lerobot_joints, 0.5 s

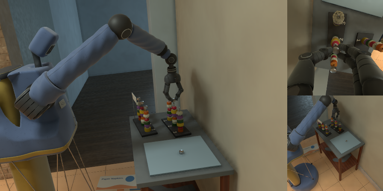R joints 127 -1 -130 82 -54 41 -17, 836 114 215, 1 -1 -100, -98 -17 -1, 13, tips 0 -18 175, 15 18 177, -15 16 177. Torso joints 613. Base. Camera 556 -1371 736, 5 95 -31, 99 -8 -9
{"j1.pos": 126.8, "j2.pos": -1.2, "j3.pos": -130.3, "j4.pos": 82.2, "j5.pos": -54.5, "j6.pos": 40.9, "j7.pos": -16.9, "grip.pos": 8, "thumb_x.pos": 0.0, "thumb_y.pos": -17.9, "thumb_z.pos": 175.2, "index_x.pos": 15.2, "index_y.pos": 18.1, "index_z.pos": 177.4, "middle_x.pos": -15.2, "middle_y.pos": 16.4, "middle_z.pos": 176.9, "t1.pos": 613.3, "forward.pos": 0.0, "left.pos": 0.0, "turn_left.pos": 0.0}

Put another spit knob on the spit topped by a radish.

{"j1.pos": 126.0, "j2.pos": -1.1, "j3.pos": -130.3, "j4.pos": 82.4, "j5.pos": -54.2, "j6.pos": 40.0, "j7.pos": -16.6, "grip.pos": 0, "thumb_x.pos": 0.0, "thumb_y.pos": -7.8, "thumb_z.pos": 171.1, "index_x.pos": 15.2, "index_y.pos": 8.9, "index_z.pos": 174.3, "middle_x.pos": -15.2, "middle_y.pos": 9.3, "middle_z.pos": 174.5, "t1.pos": 613.3, "forward.pos": 0.0, "left.pos": 0.0, "turn_left.pos": 0.0}
